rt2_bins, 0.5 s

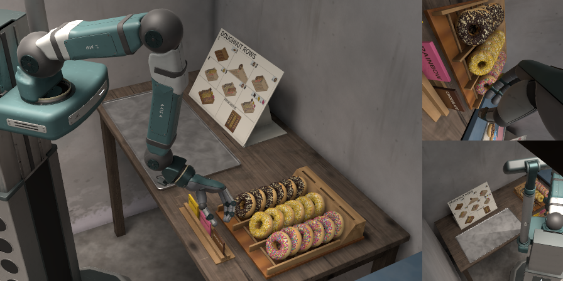R 536 -12 896, 48 -49 -73, 74 67 5, 18, tips 15 30 125, 21 63 125, 4 64 125. Base. Camera 836 -1046 1903, -25 78 -57, 95 31 1

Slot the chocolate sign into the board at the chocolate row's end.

0 122 128 123 114 128 139 205 128 128 128 128 128 128 128 128 128 128 128 128
